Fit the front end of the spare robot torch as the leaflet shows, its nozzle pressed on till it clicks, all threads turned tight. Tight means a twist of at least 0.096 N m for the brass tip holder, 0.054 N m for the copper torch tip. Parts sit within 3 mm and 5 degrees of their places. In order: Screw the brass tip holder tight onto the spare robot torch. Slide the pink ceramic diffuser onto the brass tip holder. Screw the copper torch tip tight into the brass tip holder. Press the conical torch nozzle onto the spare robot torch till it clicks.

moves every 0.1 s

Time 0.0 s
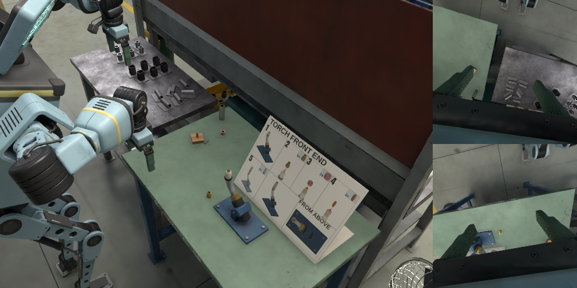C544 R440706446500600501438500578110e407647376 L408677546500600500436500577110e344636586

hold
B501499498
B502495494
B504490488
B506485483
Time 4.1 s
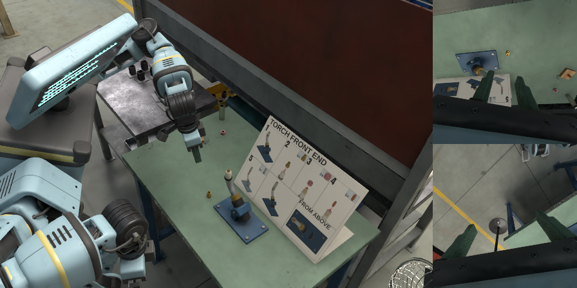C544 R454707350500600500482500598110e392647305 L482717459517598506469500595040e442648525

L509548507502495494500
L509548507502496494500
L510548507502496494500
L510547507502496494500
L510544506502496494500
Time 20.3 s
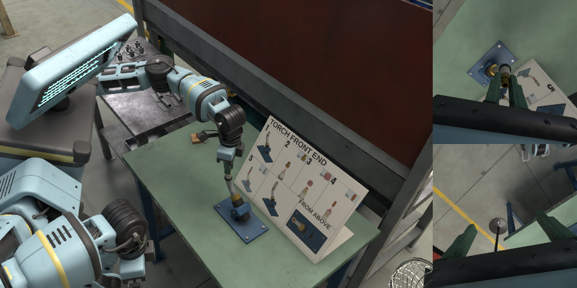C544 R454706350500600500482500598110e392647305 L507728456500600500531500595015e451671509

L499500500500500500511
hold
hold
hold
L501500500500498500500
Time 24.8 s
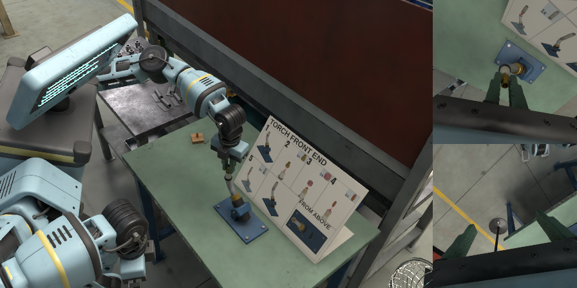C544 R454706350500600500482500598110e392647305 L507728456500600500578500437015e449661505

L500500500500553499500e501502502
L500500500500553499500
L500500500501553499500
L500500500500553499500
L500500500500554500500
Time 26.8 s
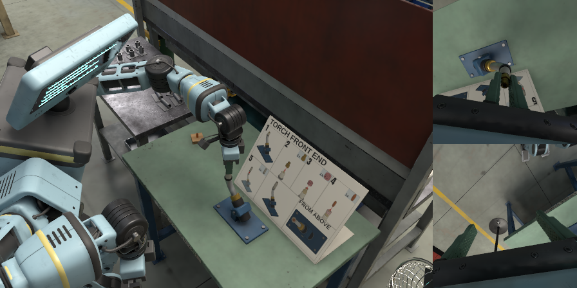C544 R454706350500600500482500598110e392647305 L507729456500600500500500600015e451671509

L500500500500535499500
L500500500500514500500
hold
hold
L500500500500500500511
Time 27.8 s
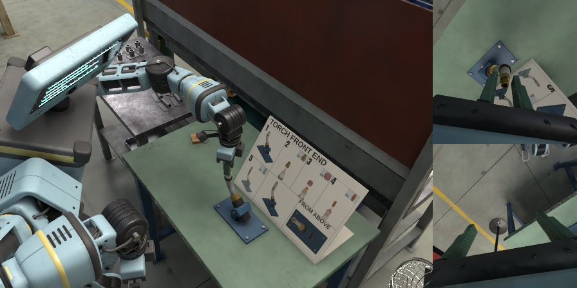C544 R454706350500600500482500598110e392647305 L507729456500600500530500595026e451672509

L500500500500461500500e499494499
L500500500500449500500
L500499500500447500500
L500500500499447500500
L500499499499447500500
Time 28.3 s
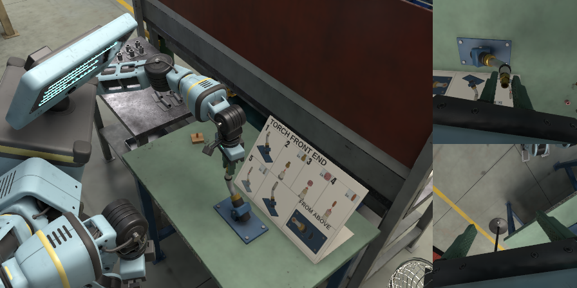C544 R454707350500600500482500598110e392647305 L507729456500600500445500584026e451670509

L500500500499447501500
L500500500500447501500
L500500500500446500500
L500500500500447500500e499494499
L500500500500447500500
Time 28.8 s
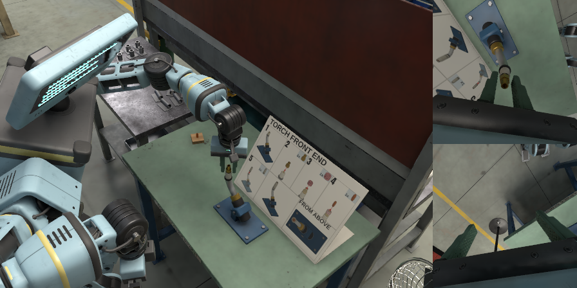C544 R454707350500600500482500598110e392647305 L507729456500600500400500499026e451668508

L500500500500447500500
L500500500499447500500
L500500500499447500500
L500500500500447500500e499492496
L500500500500447500500
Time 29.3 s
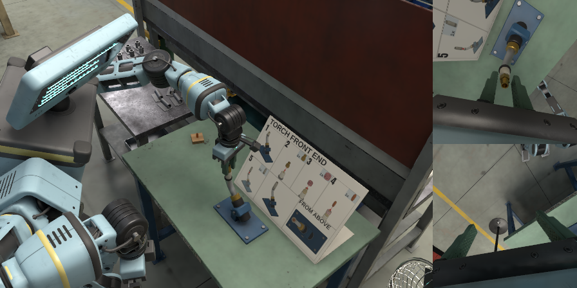C544 R454706350500600500482500598110e392647305 L507729456500600500439500420026e450665507

L500500500500446500500
L500500500499446501500
L500500500499447501500
L500500500500447500500
L500500500500447500500
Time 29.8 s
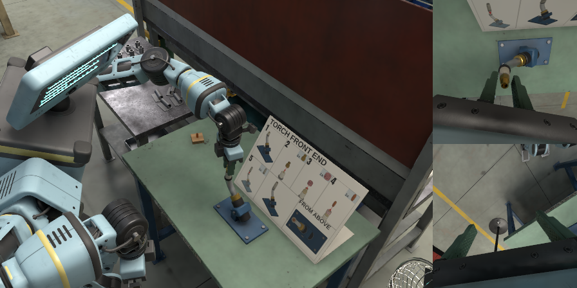C544 R454706350500600500482500598110e392647305 L507729456500600500545500410026e449662506

L500500500500447500500
L500500500500447501500e497491494
L500500500500447501500
L500499500500447500500
L499500500500448500500
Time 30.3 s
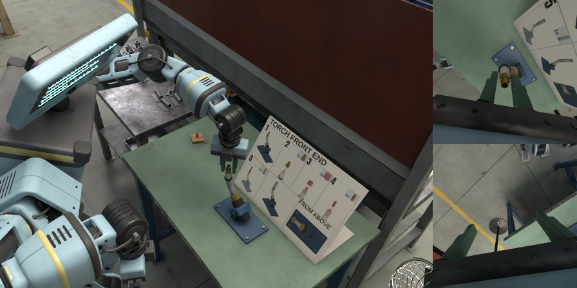C544 R454706350500600500482500598110e392647305 L507729456500600500599500489026e448658504

L500500500500465500500
L500500500500486500500
hold
L500500500500500500474
hold
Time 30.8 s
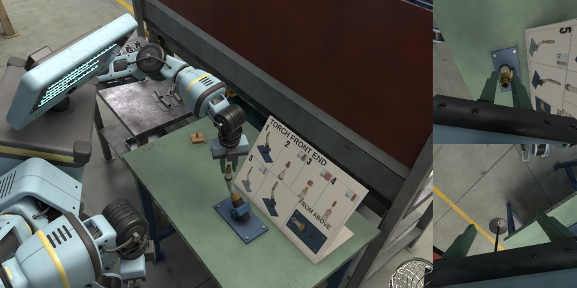C544 R454706350500600500482500598110e392647305 L507728456500600500598500521026e448657503

hold
hold
L500500500500502500500
L500500500500518500500
L500500500500539500500
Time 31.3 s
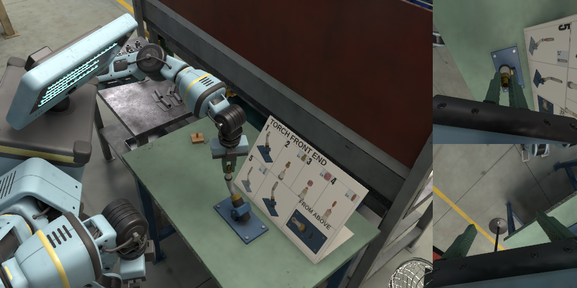C544 R454706350500600500482500598110e392647305 L507729456500600500599500510015e448657503

L500500500500551500500
L500500500500553500500
L500500500500553500500
L500500500500553500500
L500500500500553499500
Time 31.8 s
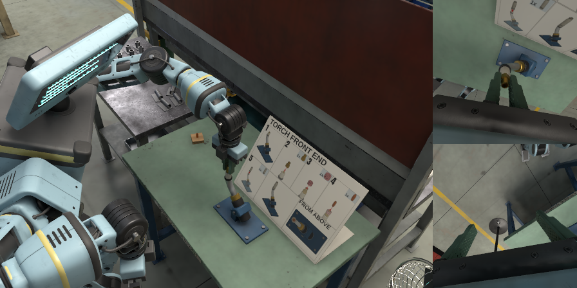C544 R454706350500600500482500598110e392647305 L507729456500600500564500423015e449662506

L500500500500553499500
L500500500500553499500
L500500500500553499500e502502500
L500500500500554500500
L500500499500554499500
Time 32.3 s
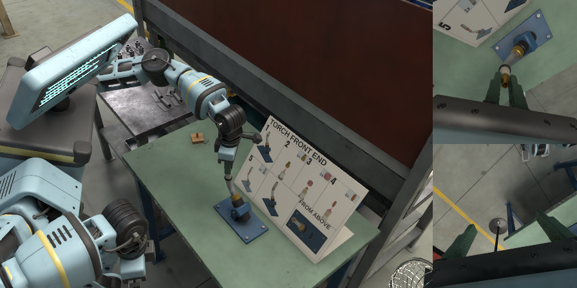C544 R454706350500600500482500598110e392647305 L507729456500600500469500405015e450664507

L500500500500553499500
L500500500500553500500
L500500500500553500500
L500500500500553499500
L500500500500553499500
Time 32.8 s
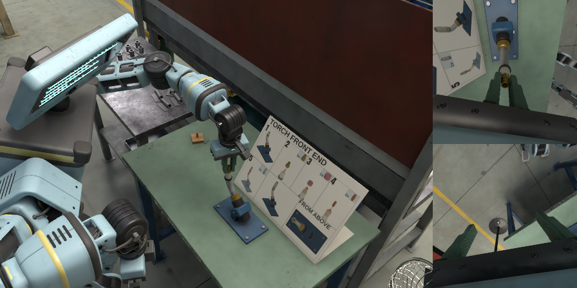C544 R454706350500600500482500598110e392647305 L507729456500600500403500476015e451668508

L500500500501553499500
L500500500501553499500
L500500500500554500500e500501500
L500500500500554500500
L500500500500553499500
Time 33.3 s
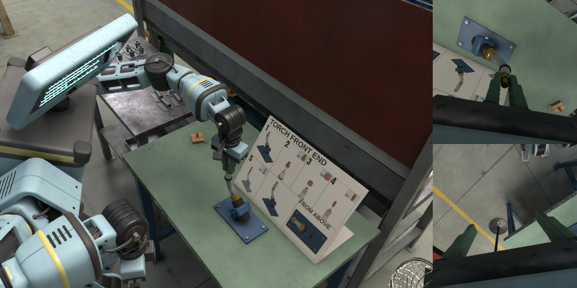C544 R454707350500600500482500598110e392647305 L507729456500600500428500569015e451669509

L500500500500553500500
L500500500500553499500
L500500500500553499500
L500500500501552500500
L500500500501535500500
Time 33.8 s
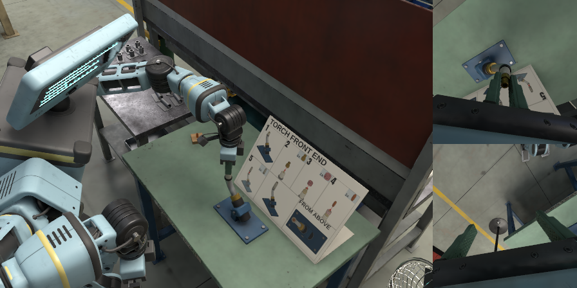C544 R454706350500600500482500598110e392647305 L507729456500600500509500600015e451672509

L500499500500514499500
hold
hold
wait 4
L500498500500500500511
hold
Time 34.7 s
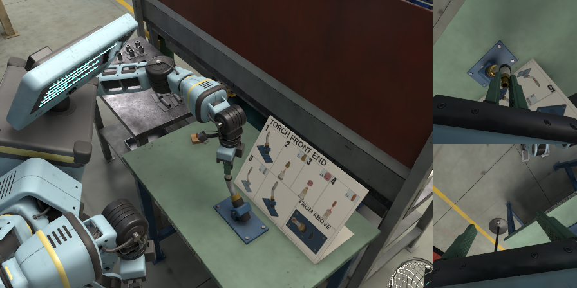C544 R455706350500600500482500598110e392647305 L507729456500600500531500595016e451672509

hold
hold
L500501500500492500500
L500501500500471500500
L500500500500454500500e499494499
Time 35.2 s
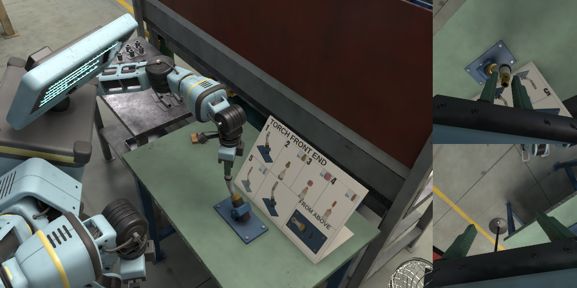C544 R454706350500600500482500598110e392647305 L507729456500600500512500599026e451672509

L500500500500448500500
L500500500500447500500
L500501500499446501500
L500499500499446500500
L500500500500447500500
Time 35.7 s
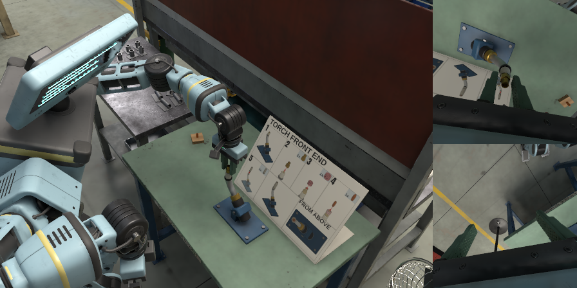C544 R454707350500600500482500598110e392647305 L507729456500600500423500563026e451669509

L500500500500447500500
L500500500499447500500
L500499500499447500500e499492499
L500500500500447501500
L500500499500447501500
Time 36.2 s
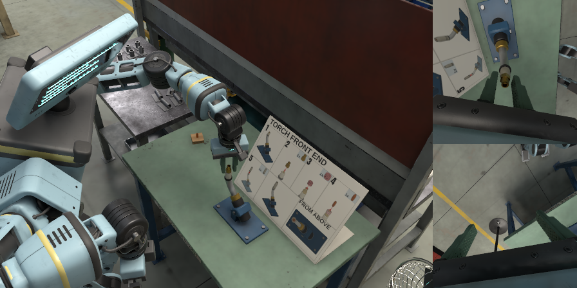C544 R454706350500600500482500598110e392647305 L507729456500600500405500469026e450667508

L500500500500447500500
L500500500500447500500
L500500500499447500500
L500500500499446500500
L500500500500446500500
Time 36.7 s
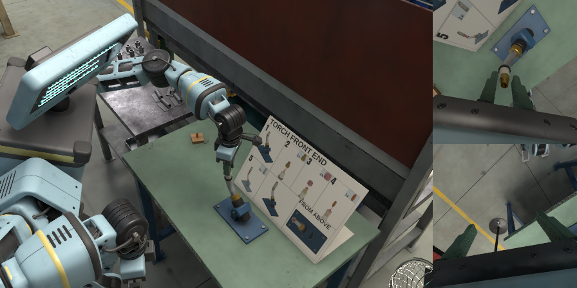C544 R454706350500600500482500598110e392647305 L507729456500600499476500403026e450665507

L500500500500447500500e498492497
L500500500500447500500
L499500500500447501500
L500500500500447501500
L501499500500447500500
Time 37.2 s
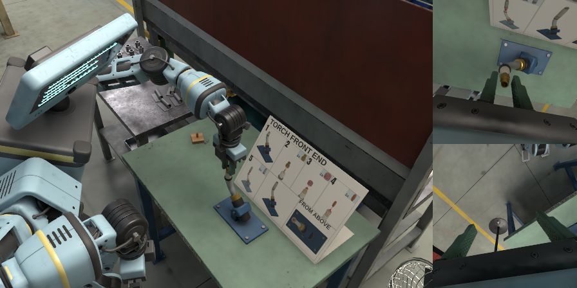C544 R454706350500600500482500598110e392647305 L507729456500600500561500421026e449661505

L500500500500447500500
L499500500500447500500
L500500500500447500500e497491495
L500500500499455500500
L500500500500476500500
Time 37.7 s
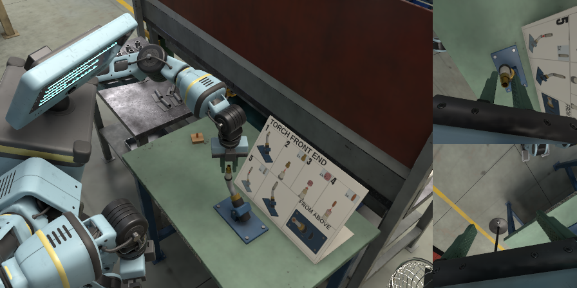C544 R454706350500600500482500598110e392647305 L507729456500600500600500508026e448657503

L500500500500493500500
hold
L500500500500500500474
hold
hold
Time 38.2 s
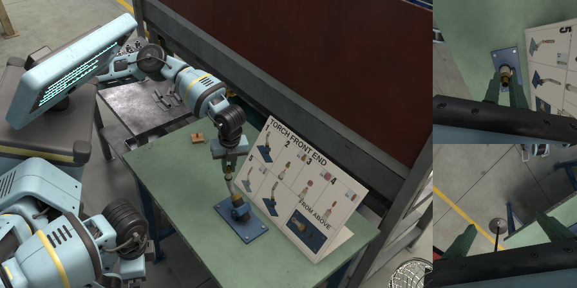C544 R454706350500600500482500598110e392647305 L507728456500600500598500521016e448657503

hold
L500500500500508500500
L500500500500528500500
L500500500500545500500
L500500500500551500500
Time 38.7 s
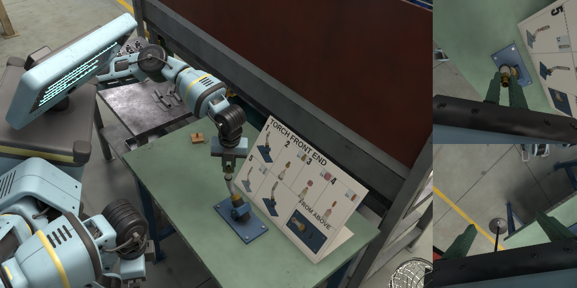C544 R454706350500600500482500598110e392647305 L507729456500600500599500483015e449659504

L500500500500552500500
L500500500500552500500
L501500500500552500500
L501500500500552499500
L501500500500551499500
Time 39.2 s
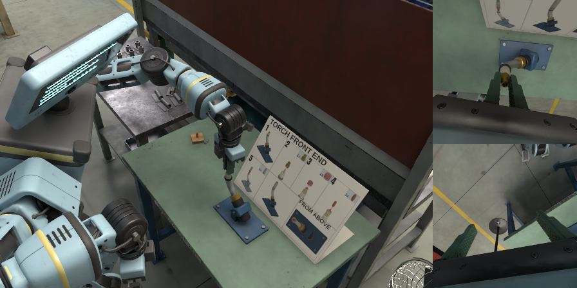C544 R454706350500600500482500598110e392647305 L507729456500600500541500409015e450663506

L501500500500551499500e501503502
L501500500500552499500
L501500500500552499500
L501500499500552499500
L501500499500552499500
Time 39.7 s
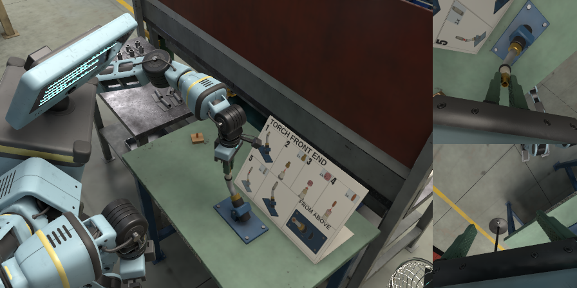C544 R454706350500600500482500598110e392647305 L507729456500600500447500415015e450666507

L501500499500552499500
L501500499500552499500
L501500499500551499500e500502502
L501500499500551499500
L500500499500552499500
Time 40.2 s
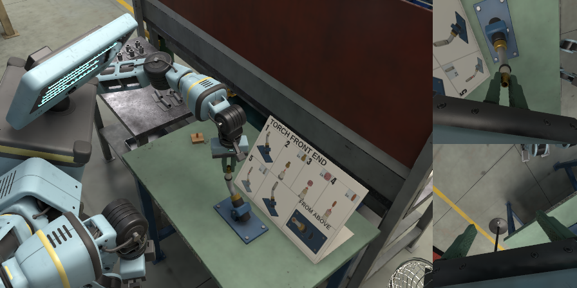C544 R454707350500600500482500598110e392647305 L507729456500600500400500496015e451668508

L500500499500552499500
L500500499500552500500
L500500499500552500500
L500500499500552500500
L500500499500552500500e500500499
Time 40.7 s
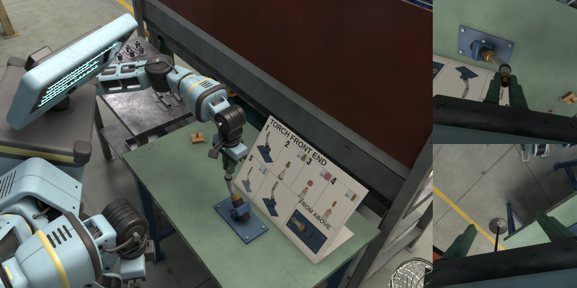C544 R454706350500600500482500598110e392647305 L507729456500600500441500581015e451671509

L500500499500549499500
L500500500500541499500
L500500500500532500500
L500500500500523500500
L500500500500514500500
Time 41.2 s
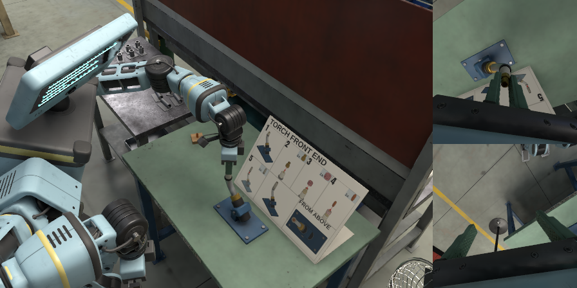C544 R454706350500600500482500598110e392647305 L507729456500600500507500600015e451671509

L500500500500507500500
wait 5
L500501500
hold
hold
L500501500500510500500
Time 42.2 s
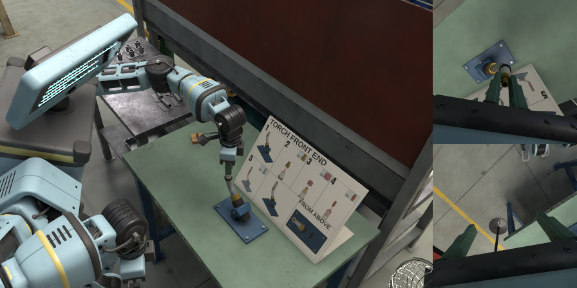C544 R454706350500600500482500598110e392647305 L507729456500600500514500599015e451671509

L500501500500518500500
L500501500500514500500
hold
hold
L500501500500501500512
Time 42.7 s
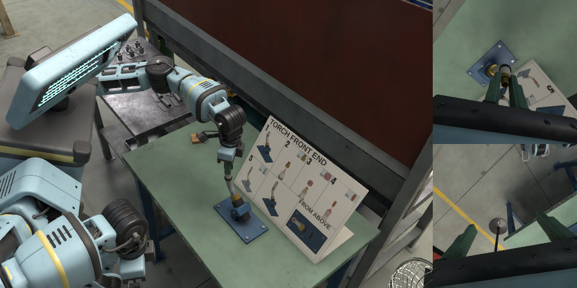C544 R454706350500600500482500598110e392647305 L507729456500600500529500596016e451672509

hold
hold
hold
L500498501
L500492501
L500486500
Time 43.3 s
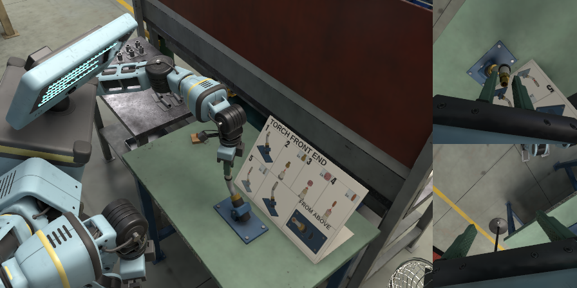C544 R454706350500600500482500598110e392647305 L507728456500600500530500596028e451671509

L500480499
L499478503500499500514
L499481519500496500500
L499489538500491500500
L499500549500484500500
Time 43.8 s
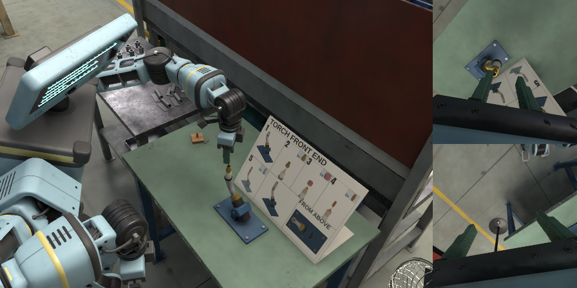C544 R454707350500600500482500598110e392647305 L507718464500600500523500597042e449666516

L499511551500480500500
L499517551500479501500e490504540
L498519550500478501500
L498519550500478500500
L499520550500478500500
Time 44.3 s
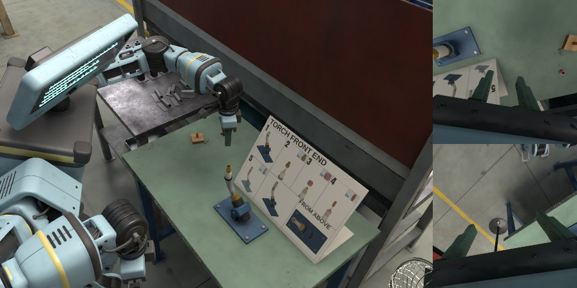C544 R454706350500600501482500598110e392647305 L505727492500600500483500599042e444669538

L499521549500478500500
L499522548500478500500
L499523548500479500500
L499522548500479500500e485508523
L499523548500478500500e486507520
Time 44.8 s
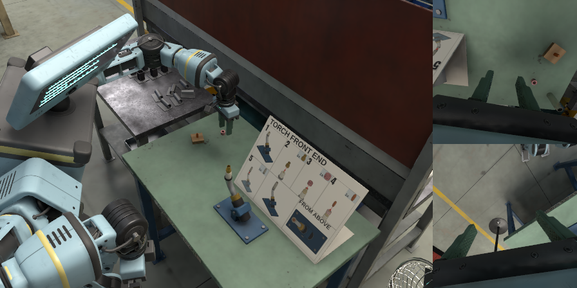C544 R454706350500600500482500598110e392647305 L504739519500600500444500583042e436675553

L499524548500478500500
L499527547500478501500
L499527546500478500500
L499527540500479500500
L499526533500480500500
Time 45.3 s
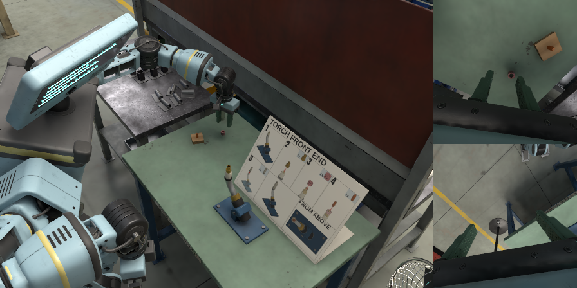C544 R454706350500600500482500598110e392647305 L503753544500600500415500553042e430682561

L500525523500483500500
L500523514500488500500
L501518505500494500500
L500512501
L500505500
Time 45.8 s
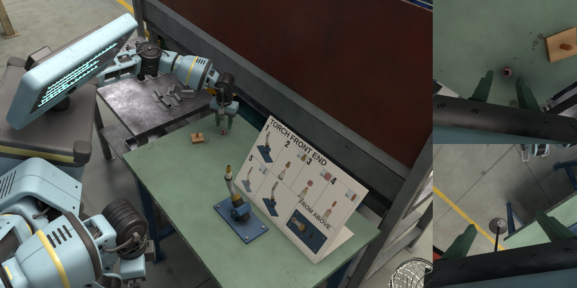C544 R454706350500600500482500598110e392647305 L503764551500600499407500536042e430688561

hold
hold
L499505501
L498511502
L498515502
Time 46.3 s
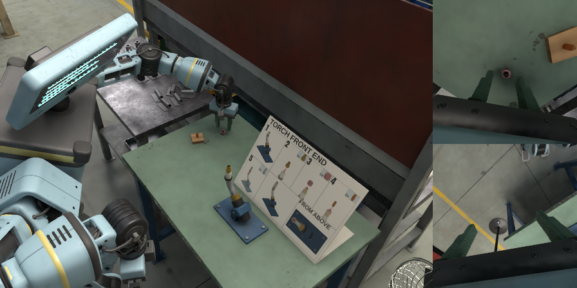C544 R454706350500600500482500598110e392647305 L502767551500600499407500536042e430689561

L499514502
L500513501
L500512500
L500509499
L500505500
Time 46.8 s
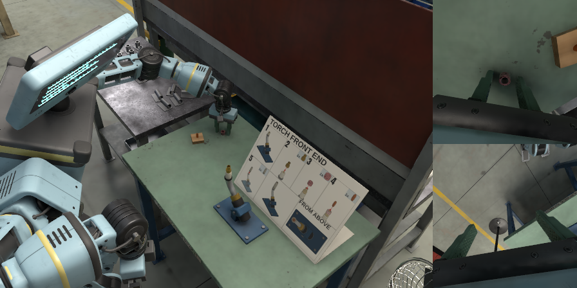C544 R454706350500600500482500598110e392647305 L502774552500600499407500536042e430693559

L500502500
hold
L500500500500499499460
L500500500500499500460
L500500500500500500460
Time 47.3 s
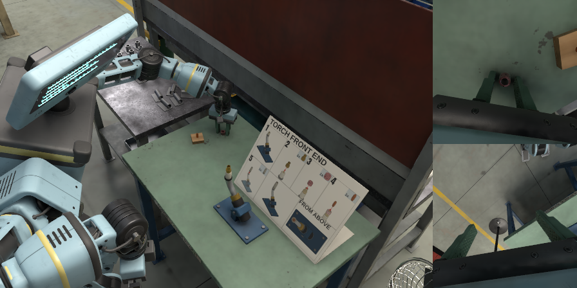C544 R454706350500600500482500598110e392647305 L502774552500600500406500535027e430693560

hold
hold
hold
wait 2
L500494500
L500487499
